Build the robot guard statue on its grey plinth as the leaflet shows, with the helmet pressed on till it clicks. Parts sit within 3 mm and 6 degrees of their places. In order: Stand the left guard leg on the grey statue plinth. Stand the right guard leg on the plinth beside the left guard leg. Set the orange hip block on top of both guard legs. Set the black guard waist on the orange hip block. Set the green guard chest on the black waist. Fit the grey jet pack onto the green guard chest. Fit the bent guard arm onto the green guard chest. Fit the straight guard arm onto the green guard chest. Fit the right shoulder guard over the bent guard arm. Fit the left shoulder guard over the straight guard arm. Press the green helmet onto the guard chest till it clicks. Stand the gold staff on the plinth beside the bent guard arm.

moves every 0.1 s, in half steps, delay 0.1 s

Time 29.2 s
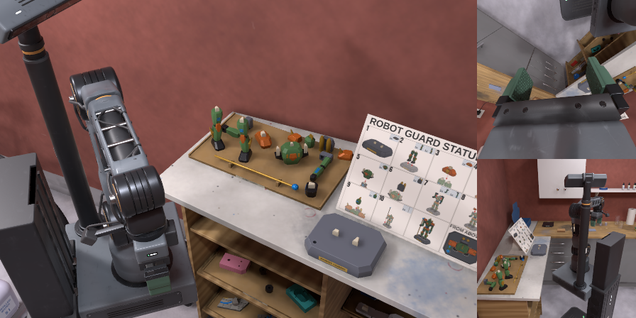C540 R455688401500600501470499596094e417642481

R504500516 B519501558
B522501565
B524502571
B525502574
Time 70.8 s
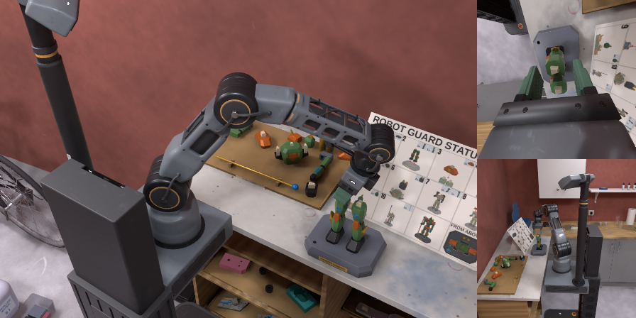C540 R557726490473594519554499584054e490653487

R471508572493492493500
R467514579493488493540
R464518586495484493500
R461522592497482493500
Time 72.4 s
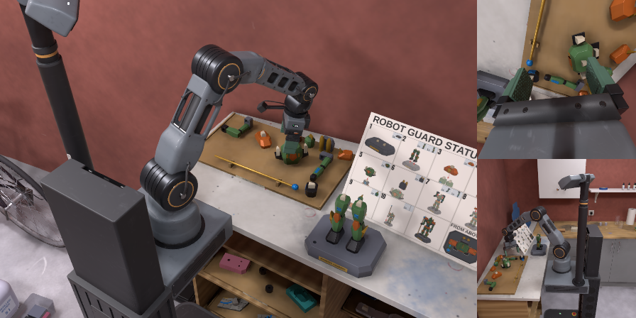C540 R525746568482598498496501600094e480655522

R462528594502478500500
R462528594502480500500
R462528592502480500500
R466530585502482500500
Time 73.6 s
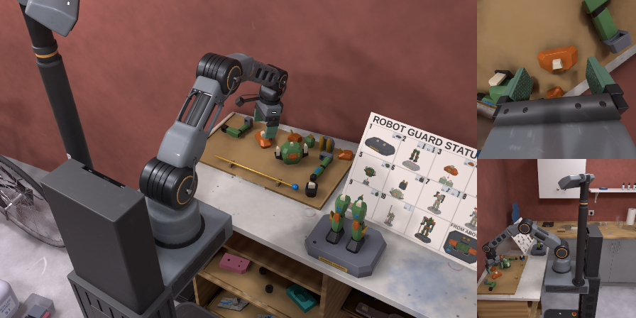C540 R510760603483598495469500595094e479671543

hold
R500508500
R498516502500498500500
R496530501
R494542499
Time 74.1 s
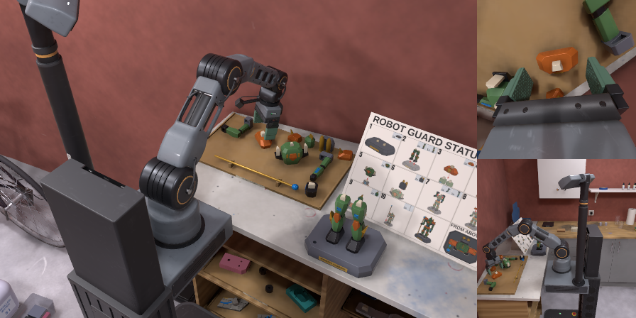C540 R510764604483598495468500595094e480673545

R495546497
R496542497
R498530498
R498518500
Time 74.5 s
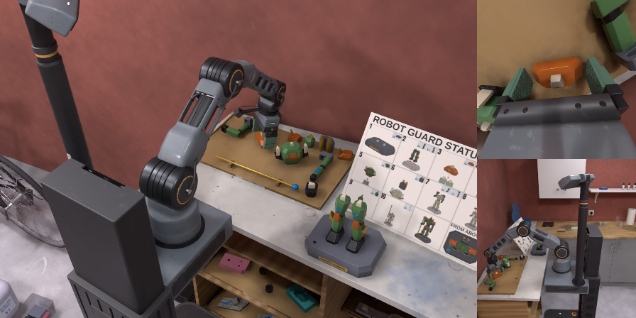C540 R509773603483598495468500595094e481676547

R500508500
hold
hold
R500500500500500500477
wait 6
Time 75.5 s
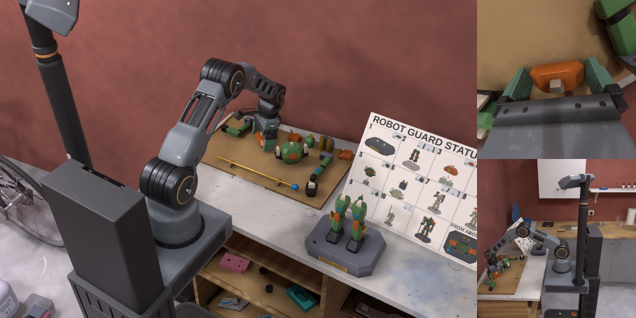C540 R509774603483598495468500595094e481677547

hold
hold
hold
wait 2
R500490500
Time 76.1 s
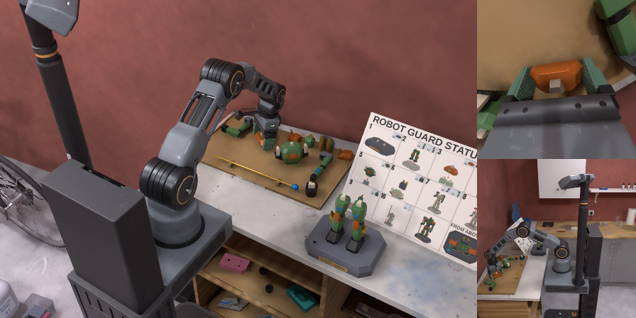C540 R509774603483598495468500595081e481677547

R500478500
R500458500500498502500
R501442496500502502500
R512434474500518498500
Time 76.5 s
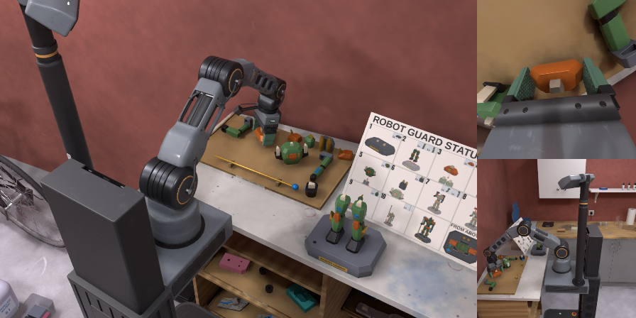C540 R509766603483598495468499595081e480673545

R524436446498536498500
R533442431498546498500
R535450428498550498500
R536454424498552498500
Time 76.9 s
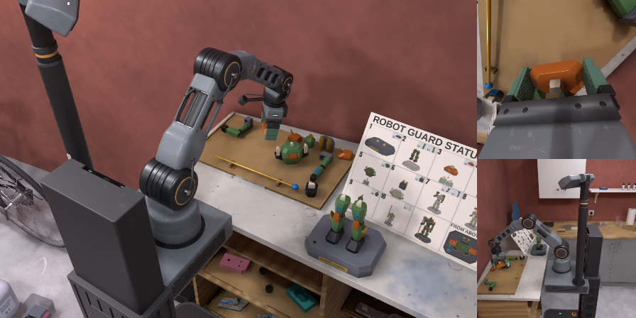C540 R515753589484599500500500600081e479661533

R537456420498554498500
R540458416498556498500
R540460416498554498500
R540464414498554498500
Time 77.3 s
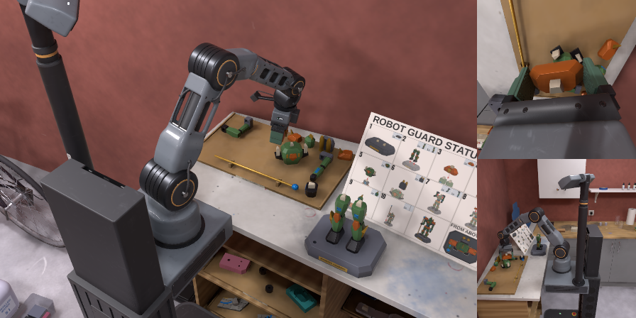C540 R523744571487599506540500592081e477652519

R541466412498554500500
R541468410500552500500
R541470410500552500500
R541472410498552500500
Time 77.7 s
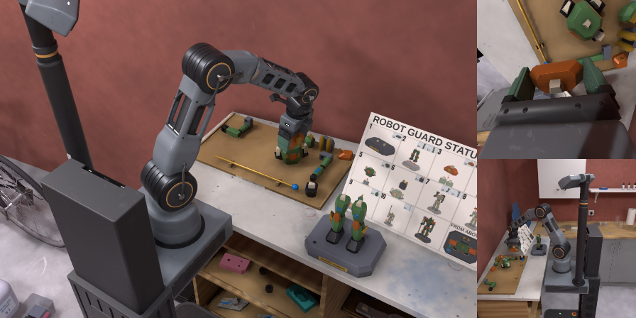C540 R532737552490599510573500568081e474647508

R543474411498550500500
R543474411500550498500
R543476409500550498500
R543476409500550500500
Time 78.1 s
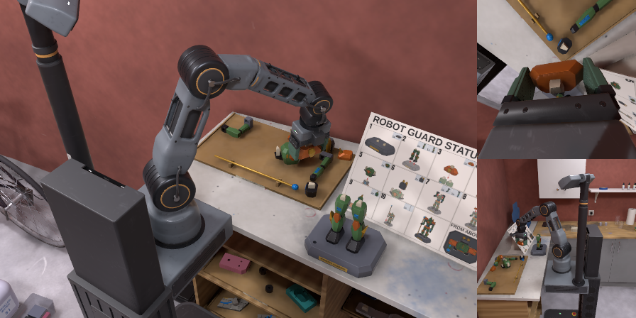C540 R541731532495599514593499536081e472645500

R543476409500552500500
R543476411500552500500
R543474409500552500500
R543476409502552498500
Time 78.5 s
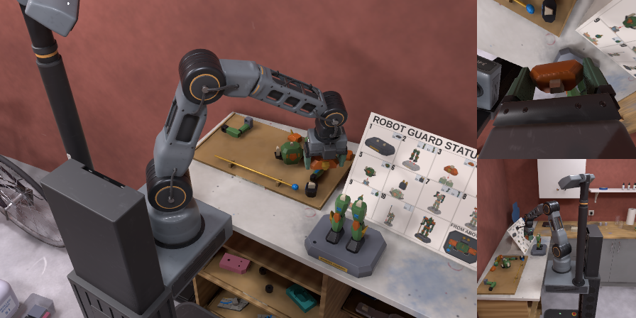C540 R550726512501599515600500497081e473644494

R543476411502552498500
R543478413502552500500
R539482418502548500500
R533492429500540498500
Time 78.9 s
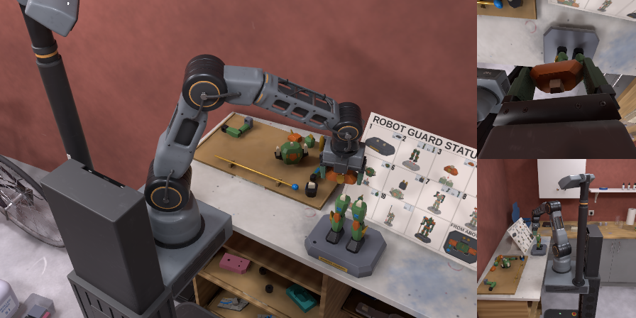C540 R559721493507598516591501459081e476645489

R524500446500532498500
R515506468500520500500
R507510485500510500500
R503508495
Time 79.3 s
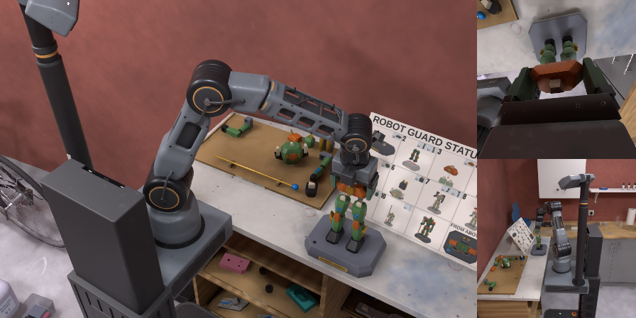C540 R562723485510598515583500445081e478646486

hold
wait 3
R500502500
R500506500
R500510500498500502500
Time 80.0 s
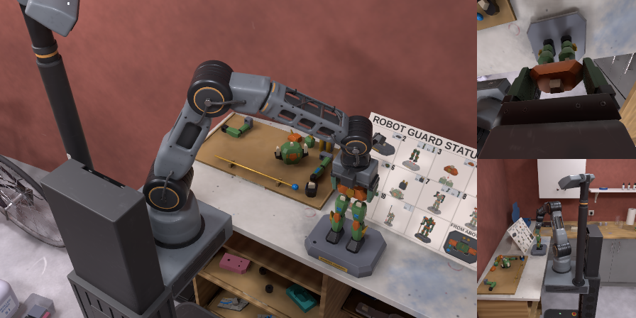C540 R562723485510598515583500444081e479647486

R498510502
R498510502
R498510500
R500510500500502500500
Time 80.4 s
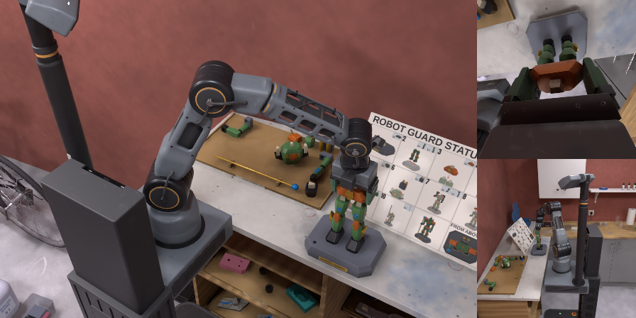C540 R562726485509599514583500444081e479647486

R500510500
R500508500
R500508500
R500510500
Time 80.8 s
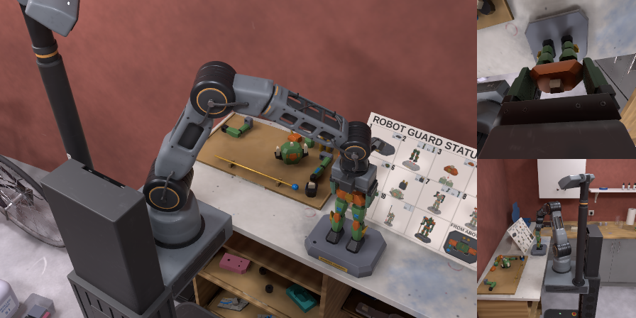C540 R562728485509599514583500444081e480647486

R500510500
R500510500
R500510500
R500508500
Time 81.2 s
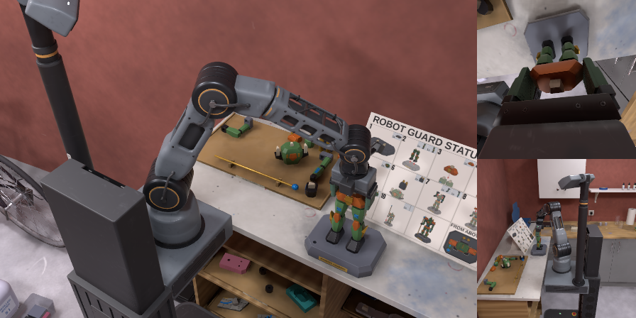C540 R562730485509599514583500444081e481648486

R500508500
R500508498
hold
R500500500
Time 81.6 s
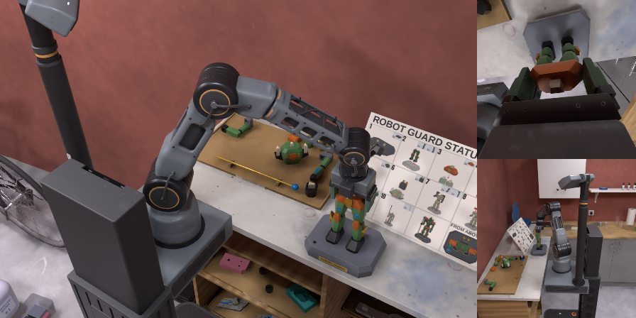C540 R562732485510599514583500444081e481648486

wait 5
R500500500500500500513
hold
hold
hold
hold
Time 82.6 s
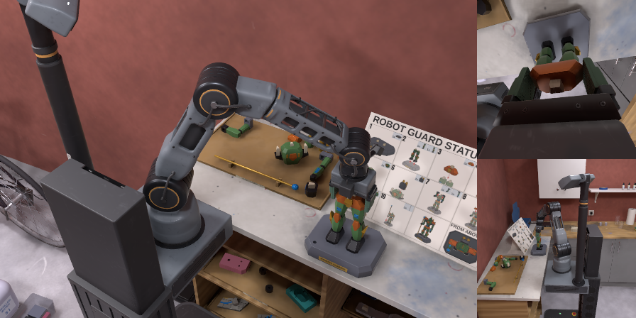C540 R562732485509599514583500444088e481648486

hold
hold
hold
R500490498
R498476498
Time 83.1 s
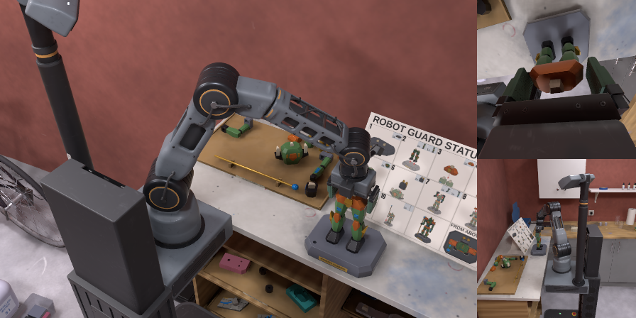C540 R562731485509599514583500444094e481648486

R498454498500498500500
R497440504502496498500
R494458529506492493500
R490488557509488488500
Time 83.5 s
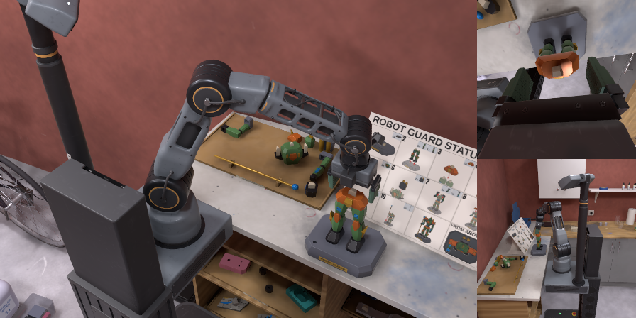C540 R561721487511598516584499446094e476646487

R488516567511488488500
R487532563508490489500
R485546564508490491500
R479552571508488493460
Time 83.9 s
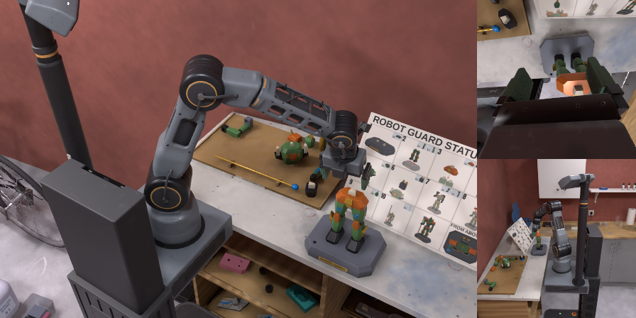C540 R559727501518595524588495454094e474644490

R474558576507486495460
R469562579507486497460
R465566579506486499500
R461568578504486501461
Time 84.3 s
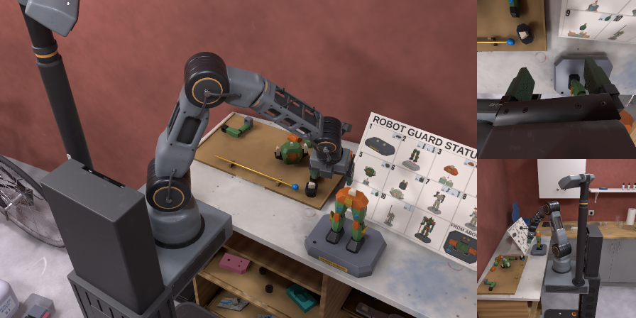C540 R552741519517594530593495463078e476645494

R462564574504486503500
R465562568503486505500
R473558554501488504500
R480550537499492504500
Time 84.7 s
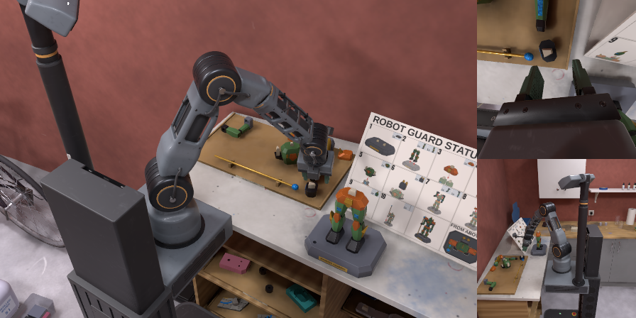C540 R545755533512594533596498473048e482649500

R488536518
R495524505500500502500
R500512500
hold
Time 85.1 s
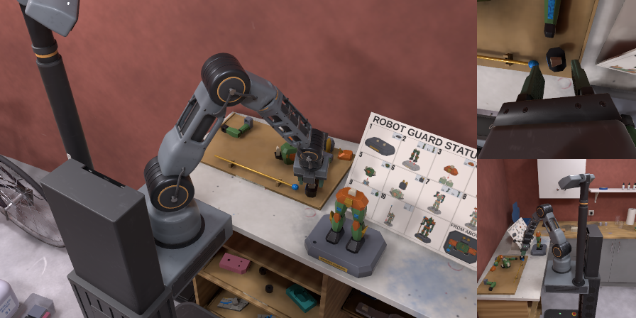C540 R544761536510594532596499474048e485651503

R500500500
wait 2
R499506504
R501514506
R502528509
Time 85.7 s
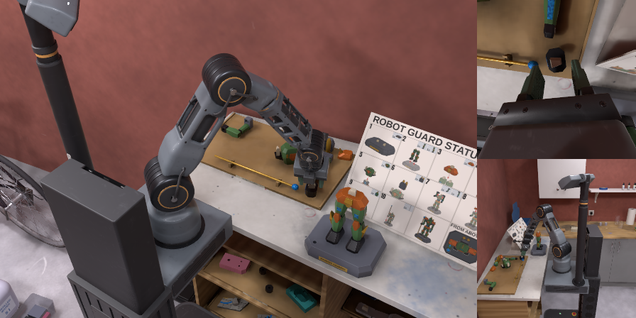C540 R544762536510594533596499474048e486652503

R502540511
R500544508
R501542506
R501530504
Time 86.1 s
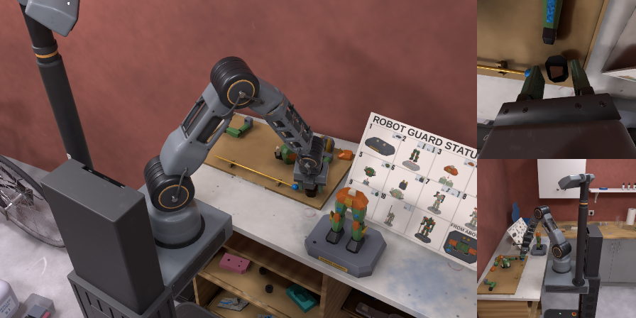C540 R544770538510594533596499474048e492657506

R502518502
R500508502
hold
hold
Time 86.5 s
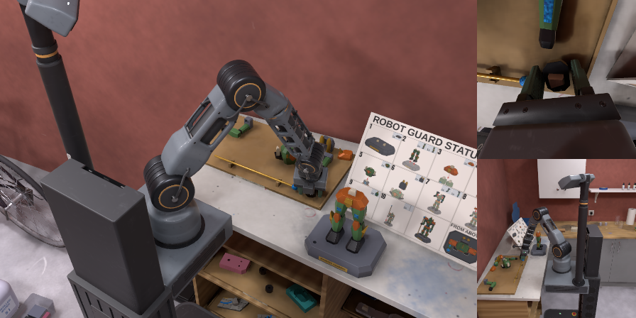C540 R544774539510594533596499474048e494658507

R500500500500500500476
hold
hold
hold
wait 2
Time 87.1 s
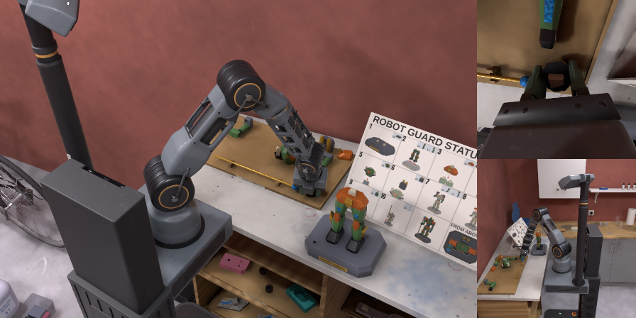C540 R544774539510594533596499474036e494658507

hold
hold
R502490502502498498500
R503478507505498497500
R502460509507498497500
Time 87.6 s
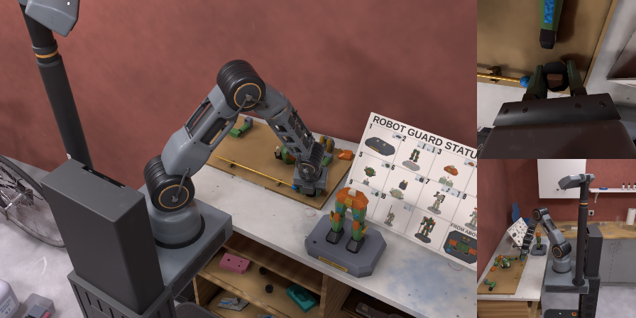C540 R545772539510594534597499475035e492657506

R504446511507496495500
R509440506506492493500
R509442496504484493500
R514436474500470488500
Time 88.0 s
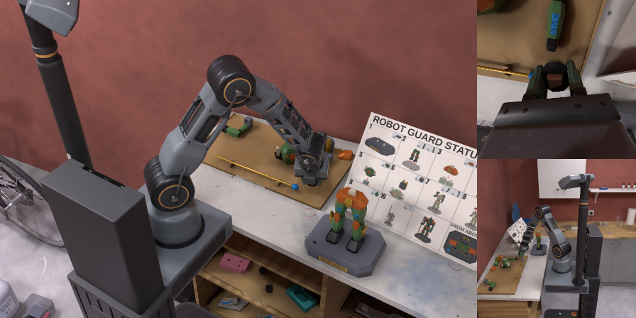C540 R546761541512591538598496479035e486652503

R518426453496458481500
R523422439493454482500
R526424434493452486500
R527426430490452488500
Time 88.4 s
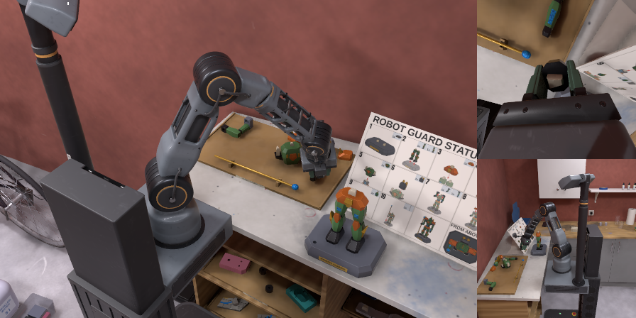C540 R550744530512591539598483510035e479647496

R526428426489452492500
R526430424490454498500
R524434421489456502500
R521438419489456506500
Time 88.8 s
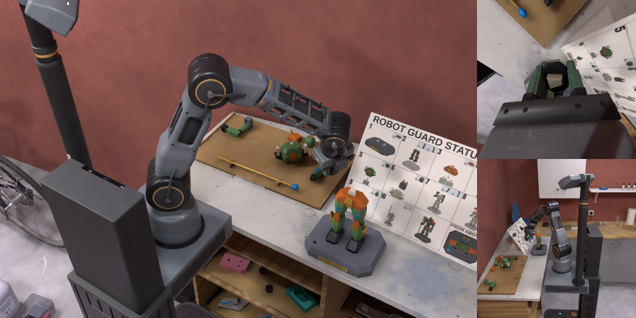C540 R555728513503593536587480545035e478646491

R517442418488456508500
R517448420489458512500
R516456424490460516500
R516470432492466519500
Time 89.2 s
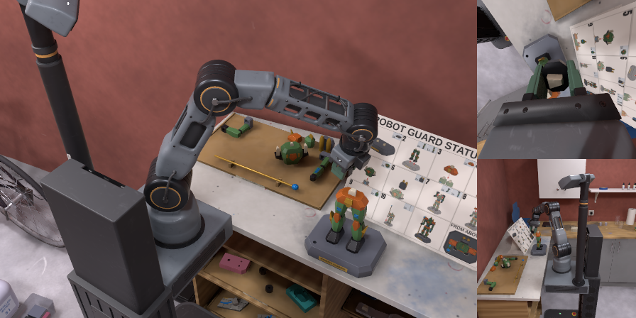C540 R558716495487596526569490572035e485650487

R516486444494472517500
R512504464497482514500
R506514483498492508500
hold
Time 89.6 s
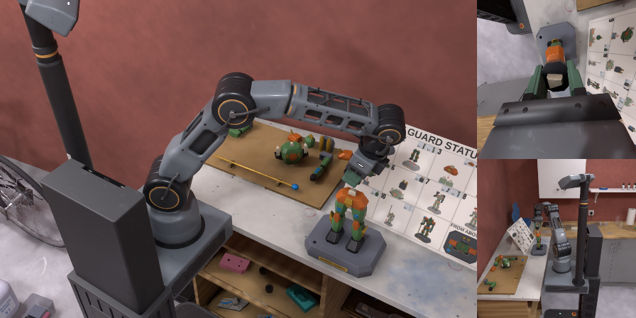C540 R561714485472594520556499583035e492655485

hold
R500500500
hold
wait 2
R500504500
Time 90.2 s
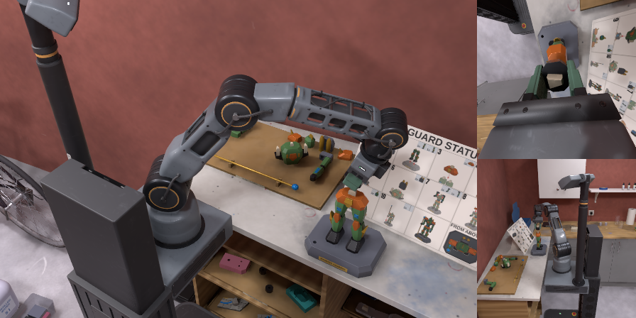C540 R561714485472594519556500583035e492655485

R502508500498500498500
R502510500
R500510500
R500510498
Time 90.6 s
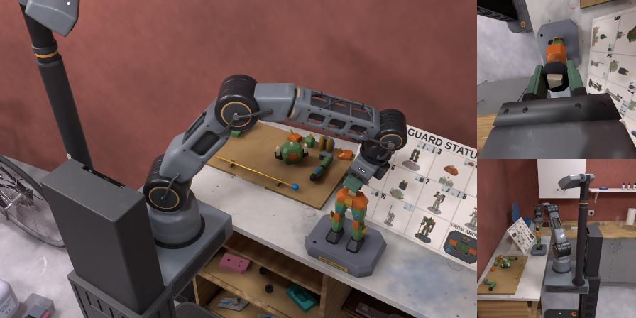C540 R561717485473594519556500583035e493655485

R500510498
R500510500
R500510500
R500510500
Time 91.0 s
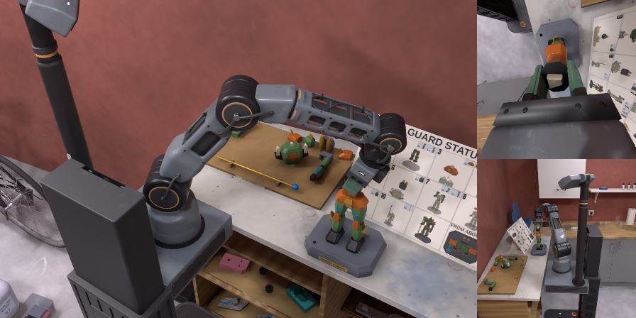C540 R561719484473594519556500583035e493655484

R500510500
R500510500
R500510500
R500510500
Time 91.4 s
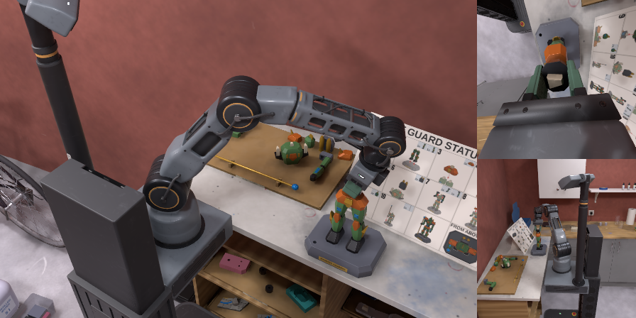C540 R561721484473594519556500583035e493656484

R500510500
R500510500
R500508500
R500506500
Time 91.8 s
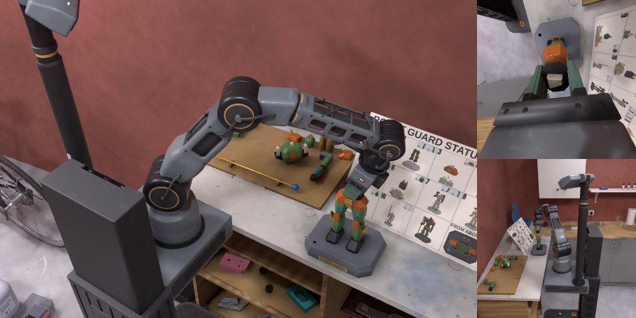C540 R561723484473594519556500583035e494656484

hold
hold
R500500500
hold
hold
hold
R500500500500500500517
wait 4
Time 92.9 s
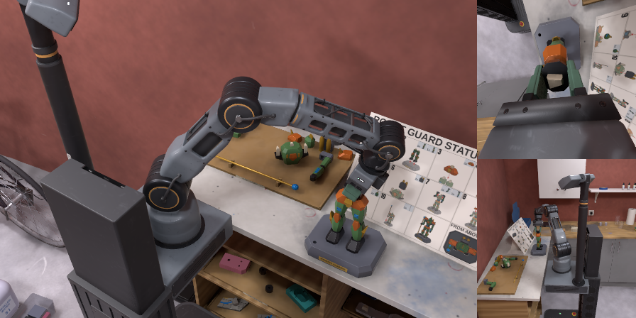C540 R561723484473594519556500583043e494656484

hold
hold
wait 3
R502490500
R504480499
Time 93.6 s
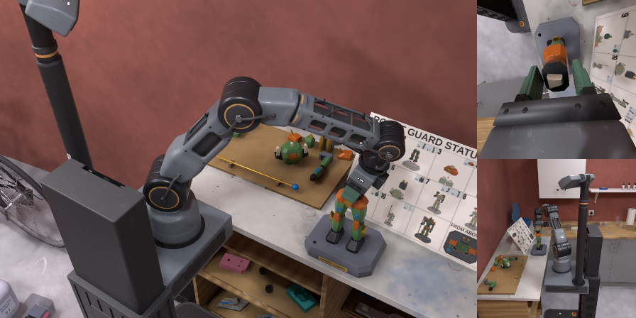C540 R561723484472594519556500583052e494656484

R507462497500498498500
R507448497498498498500
R501452515489502496500
R493466535481504494500
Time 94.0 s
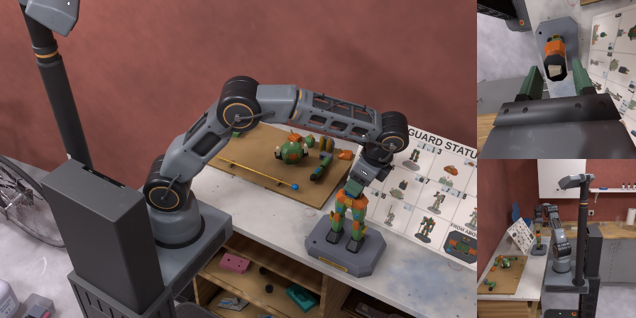C540 R563714484474595517555500583052e492655485

R484488556481502494500
R480510567485496495520
R476524575490488498500
R476528579496482499500
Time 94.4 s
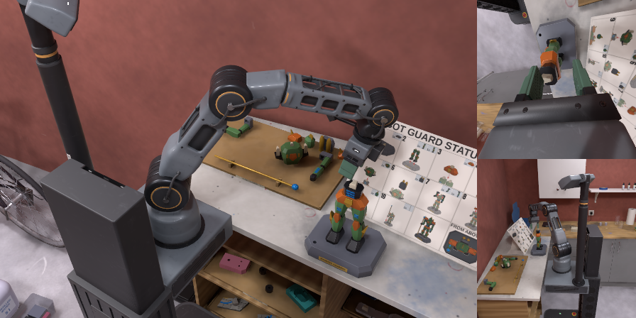C540 R559713497478597504555509583052e487651492

R473532582500480500500
R472534588502476500500
R471536592504474501500
R470536594504474503500
